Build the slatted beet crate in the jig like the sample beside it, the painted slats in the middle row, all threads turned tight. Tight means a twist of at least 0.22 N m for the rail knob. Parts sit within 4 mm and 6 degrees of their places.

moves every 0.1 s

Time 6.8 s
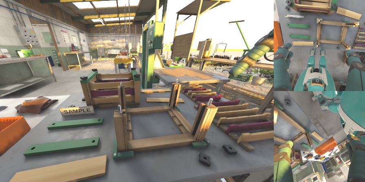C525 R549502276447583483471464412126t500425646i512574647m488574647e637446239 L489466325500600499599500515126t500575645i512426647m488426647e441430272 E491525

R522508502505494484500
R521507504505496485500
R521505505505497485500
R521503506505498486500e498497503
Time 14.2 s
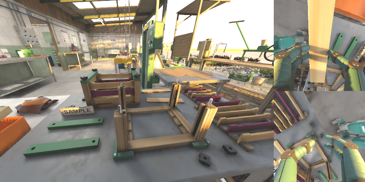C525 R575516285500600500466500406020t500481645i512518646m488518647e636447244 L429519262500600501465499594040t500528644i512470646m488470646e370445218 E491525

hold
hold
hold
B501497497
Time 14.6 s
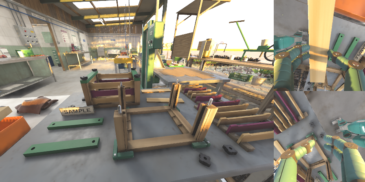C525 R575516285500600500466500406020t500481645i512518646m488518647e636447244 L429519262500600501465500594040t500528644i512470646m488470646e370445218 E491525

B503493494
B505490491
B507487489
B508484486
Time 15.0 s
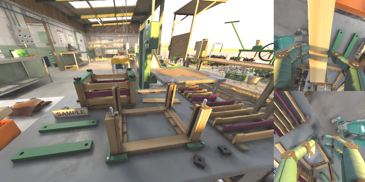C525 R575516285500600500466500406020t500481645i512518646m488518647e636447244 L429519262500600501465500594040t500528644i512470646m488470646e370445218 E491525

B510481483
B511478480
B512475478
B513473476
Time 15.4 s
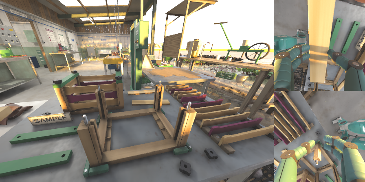C525 R575516285500600500466500406020t500481645i512518646m488518647e636447244 L429519262500600501465500594040t500528644i512470646m488470646e370445218 E491525

B514471474
B515468472
B516466471
B517465469
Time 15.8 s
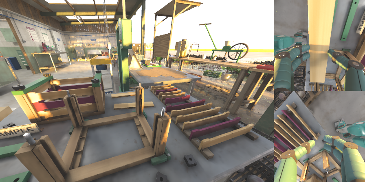C525 R575516285500600500466500406020t500481645i512518646m488518647e636447244 L429519262500600501465500594040t500528644i512470646m488470646e370445218 E491525

B518464468
B518462467
B518461466
B518461465
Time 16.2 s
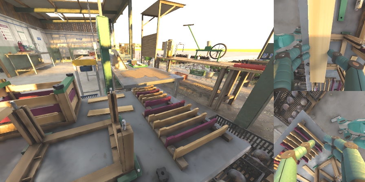C525 R575516285500600500466500406020t500481645i512518646m488518647e636447244 L429519262500600500465500594040t500528644i512470646m488470646e370445218 E491525

B519461465
B519461465
B519461466
B518461466
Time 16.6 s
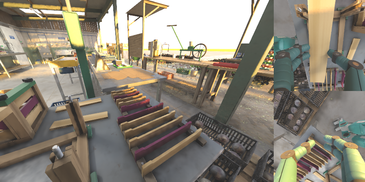C525 R575516285500600500466500406020t500481645i512518646m488518647e636447244 L429519262500600500465500594040t500528644i512470646m488470646e370445218 E491525

B518462467
B517464468
B516465469
B516467470
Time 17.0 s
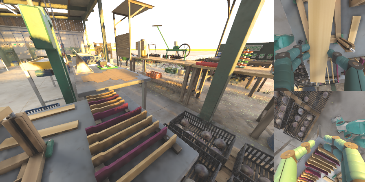C525 R575516285500600500466500406020t500481645i512518646m488518647e636447244 L429519262500600500465500594040t500528644i512470646m488470646e370445218 E491525

B515469472
B514471474
B513473477
B512476479
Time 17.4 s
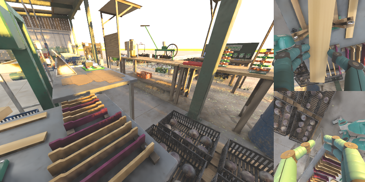C525 R575516285500600500466500406020t500481645i512518646m488518647e636447244 L429519262500600500465500594040t500528644i512470646m488470646e370445218 E491525

B511479481
B509481483
B508484486
B506488489
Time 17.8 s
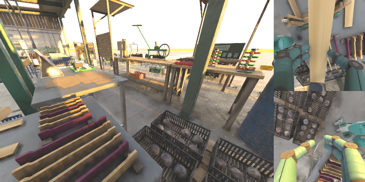C525 R575516285500600500466500406020t500481645i512518646m488518647e636447244 L429519262500600500465500594040t500528644i512470646m488470646e370445218 E491525

B505491492
B503494495
hold
hold
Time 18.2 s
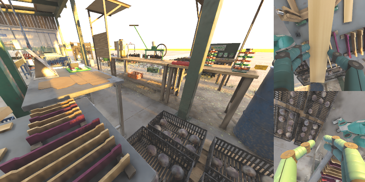C525 R575516285500600500466500406020t500481645i512518646m488518647e636447244 L429519262500600500465500594040t500528644i512470646m488470646e370445218 E491525

hold
hold
hold
hold
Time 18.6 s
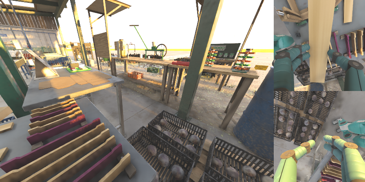C525 R575516285500600500466500406020t500481645i512518646m488518647e636447244 L429519262500600501465500594040t500528644i512470646m488470646e370445218 E491525

E513500
E539500
E573499
E604499
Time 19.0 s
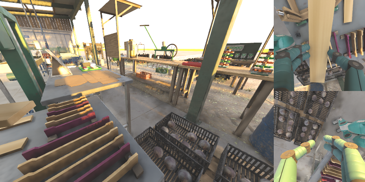C525 R582516274500600500454500411020t500481645i512518646m488518647e637447225 L435519272500600501478500598040t500528644i512470646m488470646e370445236 E499525

E626499
E635499
E629499
E609499
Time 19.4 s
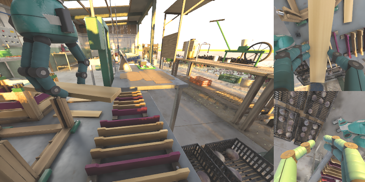C525 R596516224500600500414500449020t500481645i512518646m488518647e617447153 L469519300501600500533500594040t500528644i512470646m488470646e396445303 E531525

E577499
hold
hold
hold
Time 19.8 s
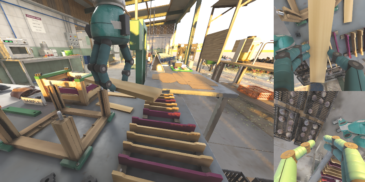C525 R592516199500600500404500473020t500481645i512518646m488518647e594447126 L490519306501600500556500583040t500528644i512470646m488470646e420445328 E546525

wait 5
E500499
hold
hold
hold
Lt500470489
hold
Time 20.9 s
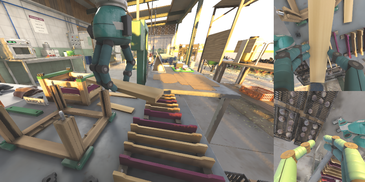C525 R592517199500600500403500474020t500481645i512518646m488518647e593447125 L490519306501600500557500582040t500528645i512470646m488470646e420445329 E546524

hold
hold
hold
L491502511500498500500t500469487i500526491
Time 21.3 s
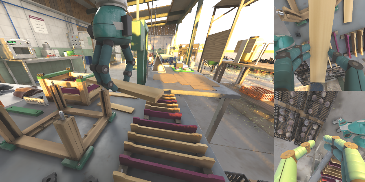C525 R592517199500600500403500474020t500481645i512518646m488518647e593447125 L490520306501600500557500582040t500529645i512471646m488471646e420445329 E546524

L482503522500496500500
L474505531500494500500
L469506536500493500500
L466507538500492500500
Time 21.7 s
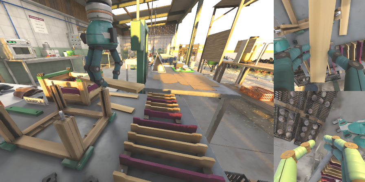C525 R592517199500600500403500474020t500481645i512518646m488518647e594447125 L478522321501600500548500587040t500529645i512471646m488471646e407445322 E546524

L464507535500492500500
L459507527501492501500
L454507519501492501500
L453507508500492500500e469497466
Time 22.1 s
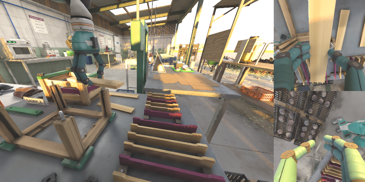C525 R592517199500600500403500474020t500481645i512518646m488518647e593447125 L459525331500600500537500593040t500529645i512471646m488471646e393444310 E546524

L454507499500492500500
L462506494500493500500
L468506491500495501500
L467512488500495501500
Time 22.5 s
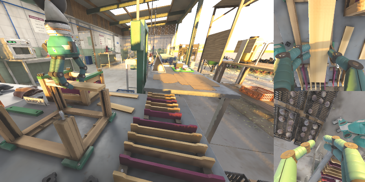C525 R592516199500600500403500474020t500481645i512518646m488518647e593447125 L443528329500600500528500596040t500529645i512471646m488471646e383442296 E546524

L463520487500494500500
L466531488500495500500e491498481
L474540491500496501500e498501498
L486546496e507503517
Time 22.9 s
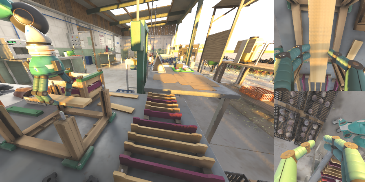C525 R592517199500600500403500474020t500481645i512518646m488518647e594447125 L429543324500600500521500598040t500529645i512471646m488471646e379441289 E546524

L494549499500499500500
L498543500
L499533500
L500518499
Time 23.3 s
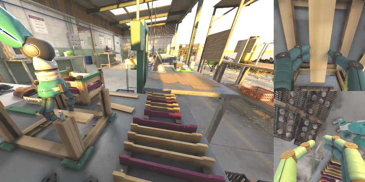C525 R592516199500600500403500474020t500481645i512518646m488518647e594447125 L428560324500600500521500598040t500529645i512471646m488471646e386443301 E546524

hold
hold
hold
hold
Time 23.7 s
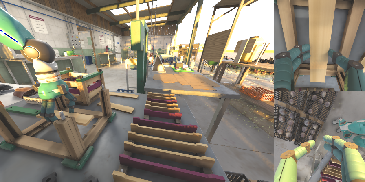C525 R592516199500600500403500474020t500481645i512518646m488518647e593447125 L428561324500600500521500598040t500529645i512471646m488471646e387444303 E546524

L500510501
L499519501500500501500
L499520501
L500517500
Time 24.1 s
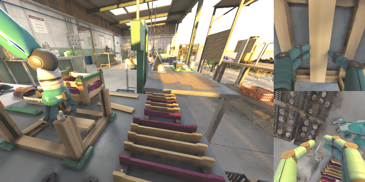C525 R592516199500600500403500474020t500481645i512518646m488518647e593447125 L428568324499600500521500598040t500529645i512471646m488471646e390446308 E546524

L500516500
L500514500t500476492i500520494m500520494
L500508500t500492498i500507499m500507499
Lt500501500i500499500m500499500
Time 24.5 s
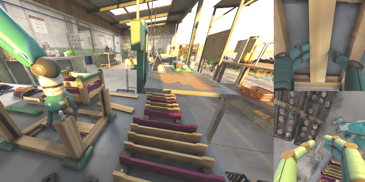C525 R592516199500600500403500474020t500481645i512518646m488518647e593447125 L428573324499600500521500598042t500530645i512471646m488471646e394449313 E546524

L500500499t500502500i500498500m500498500
Lt500503500i500497500m500497500
L500500500t500503500i500496500m500496500
Lt500506500i500495500m500495500
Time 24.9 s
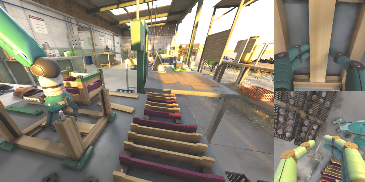C525 R592516199500600500403500474020t500481645i512518646m488518647e593447125 L428573324499600500521500598050t500533645i512467647m488467647e394449313 E546524

hold
Lt500503500
hold
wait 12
L500485500
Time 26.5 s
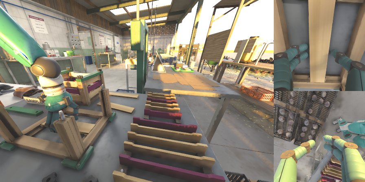C525 R592516199500600500403500474020t500481645i512518646m488518647e593447125 L428573324499600500521500598056t500537645i512464646m488464646e394449313 E546524

L501469502t500504500i500497500m500497500
L505459508
L510458516t500503500i500497500m500497500
L518468528
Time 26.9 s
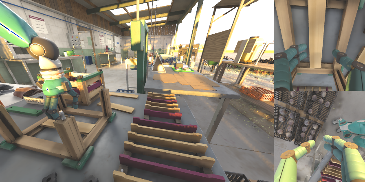C525 R592516199500600500403500474020t500481645i512518646m488518647e594447126 L431557328499600500521500598062t500540645i512461646m488461646e387443303 E546524

L524481539500501500500
L528492544
L528497545
L528499546
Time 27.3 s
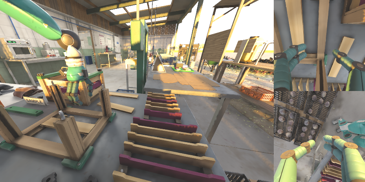C525 R592516199500600500403500474020t500481645i512518646m488518647e594447125 L442551346499600500522500598063t500541645i512461646m488461646e394446312 E546524

L528500546
L528500546
L528500545
L527500545500501499500
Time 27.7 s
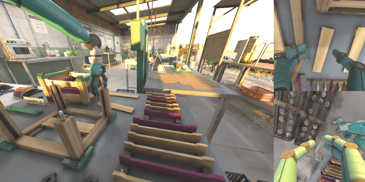C525 R592516199500600500403500474020t500481645i512518646m488518647e593447125 L455551366499600500522500598063t500541645i512461646m488461646e408452324 E546524

L527500545
L527500546e541513520
L528500546
L527499545
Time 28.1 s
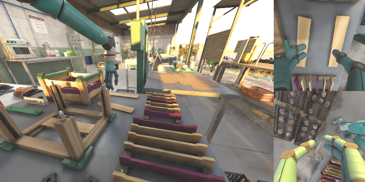C525 R592517199500600500403500474020t500481645i512518646m488518647e593447125 L467552386500600499523501597063t500541645i512461646m488461646e426459333 E546524

L524502542
L520510535
L514520525
L507518514
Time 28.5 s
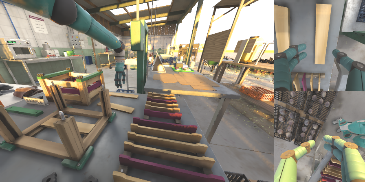C525 R592517199500600500403500474020t500481645i512518646m488518647e593447125 L477556400500600499523501597063t500541645i512461646m488461646e446472337 E546524

hold
L498500501501500500500
hold
hold
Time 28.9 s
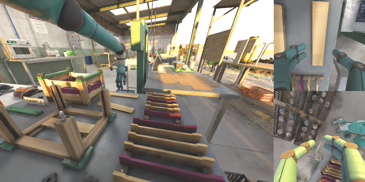C525 R592517199500600500403500474020t500481645i512518646m488518647e594447125 L477558401500600500523500597063t500541645i512461646m488461646e448474337 E546524

L500500501
L500505500
L499516499
L498527499
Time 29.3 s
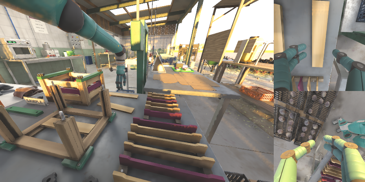C525 R592517199500600500403500474020t500481645i512518646m488518647e593447125 L477561401500600500523500597063t500541645i512461646m488461646e449476337 E546524

L498531499
L499530499t500493500i500507500m500507500
L500525500t500488500i500512500m500512500
L500519500t500488500i500512500m500512500
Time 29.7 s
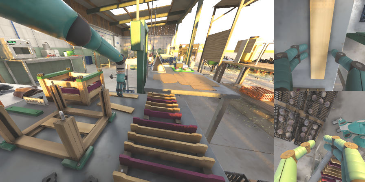C525 R592517199500600500403500474020t500481645i512518646m488518647e594447125 L476574400500600500523500597052t500535645i512466647m488466647e454487335 E546524

Lt500498500i500502500m500502500
L500502500t500490497i500507498m500507498
Lt500477492i500517495m500517495
Lt500468487i500525492m500525492
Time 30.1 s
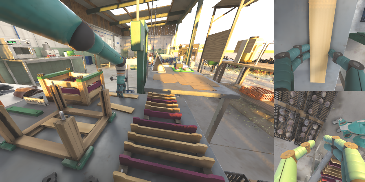C525 R592517199500600500403500474020t500481645i512518646m488518647e594447125 L476576400500600500523500597042t500530645i512471646m488471646e456489334 E546524

Li500524493
Lt500469487i500526492m500526492
hold
Lt500470488
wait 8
L500489501
L500474501
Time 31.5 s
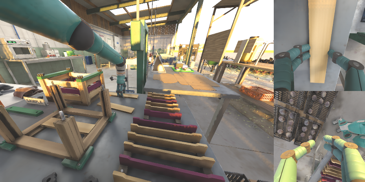C525 R592517199500600500403500474020t500481645i512518646m488518647e593447125 L476575400500600499523501597041t500529644i512471646m488471646e454487335 E546524

L500458501501500500500
L500450499
L499446499
L499446499
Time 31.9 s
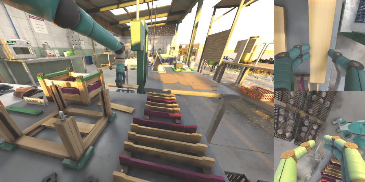C525 R592517199500600500403500474020t500481645i512518646m488518647e593447125 L476554400500600501523499597041t500529644i512471646m488471646e444470337 E546524

L499446498
L498447496
L492450488
L485456479e466468489
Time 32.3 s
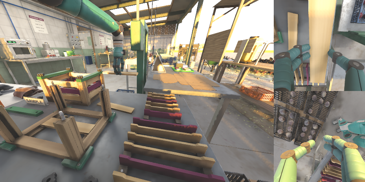C525 R592517199500600500403500474020t500481645i512518646m488518647e593447125 L474531398500600501523499597040t500529644i512471646m488471646e436457335 E546524

L478469470e458472485
L475482465
L476493466
L479497470
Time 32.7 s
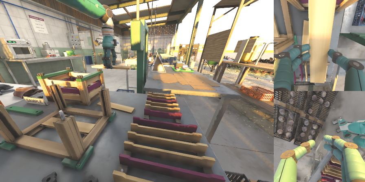C525 R592516199500600500403500474020t500481645i512518646m488518647e594447125 L464521384500600501523499597040t500529644i512471646m488471646e417447328 E546524

L477501466
L472500459499499500500
L468500456
L469501456
